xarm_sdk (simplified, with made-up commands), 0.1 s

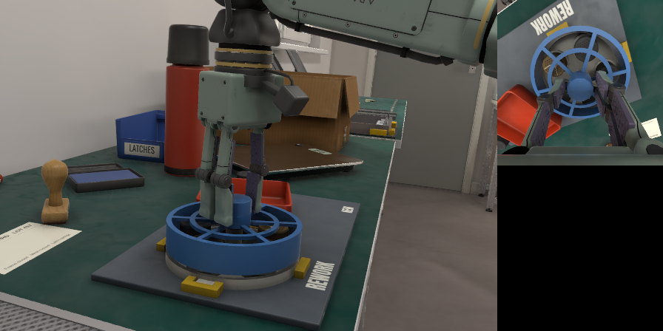R 578 371 80, 0 0 -100, 21 98 0, 47. Camera 285 819 247, 51 -83 -23, -84 -54 6
arm.set_servo_cartesian([577.7, 370.9, 79.8, -179.9, 0.3, 167.9])
arm.set_gripper_position(331)

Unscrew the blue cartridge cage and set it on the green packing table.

arm.set_servo_cartesian([577.8, 370.8, 79.7, -179.9, 0.3, 161.3])
